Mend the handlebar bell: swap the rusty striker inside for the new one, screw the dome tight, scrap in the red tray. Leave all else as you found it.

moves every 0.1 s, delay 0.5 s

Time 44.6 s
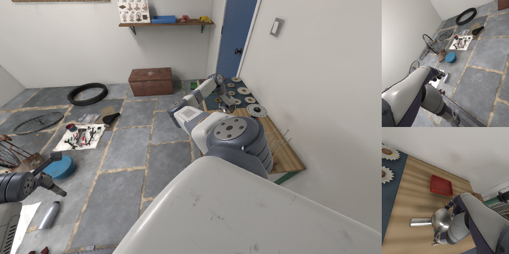C549 R560639411500600500588501452039t515509625i515584626m506543573r490540564l479539559e491591351 L370628290500600500588500452096t515512623i521394624m504394625r487393622l472396602e406605199 E439549

R499500499500445500500t500516498i502484498m500500497
R499500499501441500500t500518497i502481497m500500497r500500497l501501497
R500500499501442499500t499516498i502483498m500500497r500500497e478526468
R500500499501442499500t499513498i501485498m500500497l500500498e492530471
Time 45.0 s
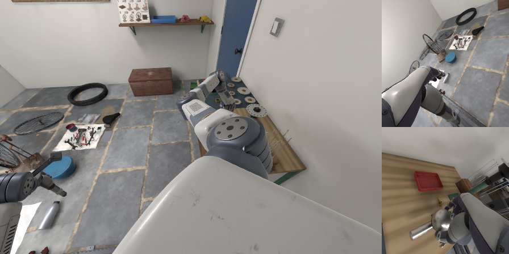C549 R560639411500600500574500433036t515511625i515581626m506543574r490540566l479539560e500586357 L370628290500600500588500452096t515512623i521394624m504394625r487393622l472396602e406606199 E439549

R500499500500444499500t499512499i501486499m500500497r500500497l500500498
R500500500500446500500t498510499i501487499m500500497l500500498e512525485
R500500499501447500500i501488499m500500497r500501497l500501498
R500499499501451500500t499509499m500500497l500501498
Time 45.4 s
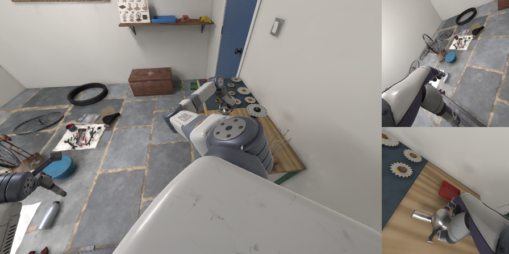C549 R560639411498600500600502501033t516514624i515581625m506543570r490540562l479540556e487594346 L370628290500600500588500452096t515512623i521394624m504394625r487393622l472396602e406605199 E439549

R500499500501470500500i501488499m500501498l500501498
R500499500501488501500m500501498r499501499
hold
hold
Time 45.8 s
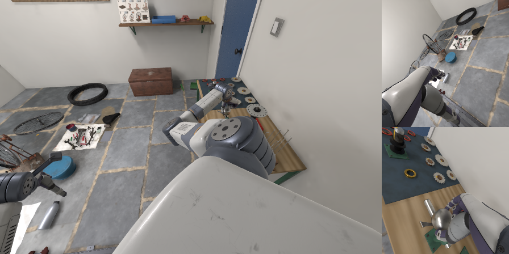C549 R560639411500600499572501569033t516514624i515581626m506543566r490540559l479540554e486604338 L370628290500600500588500452096t515512623i521394624m504394625r487393622l472396602e406605199 E439549

R500500499500500500500m500501500r500501499l500501499
R500500499500501500500t500504500i501495500
R500500499500505500500t500499500i500501500m500500501r500499500l500499500
R500500500500521500500t500497500i500502500m500499500r500499501l500499501
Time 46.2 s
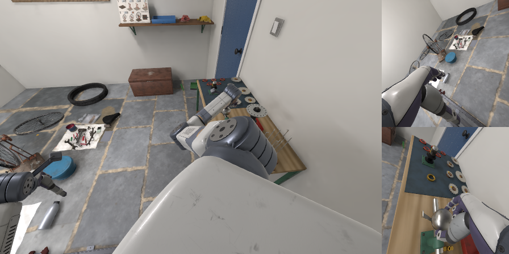C549 R560639411500600500543500590034t515514624i515581626m506544563r490541557l478541552e493611336 L370628290500600500588500452096t515512623i521394624m504394625r487393622l472396602e406606199 E439549

R500500500499538500500t500496500i499504500
R499500500499549500500
R499499500500554499500t500497500i500502500
R499499501500555499500m500499505r500500504l500500502e494478515
R501499501500556499500m500500506r500499504l500500503
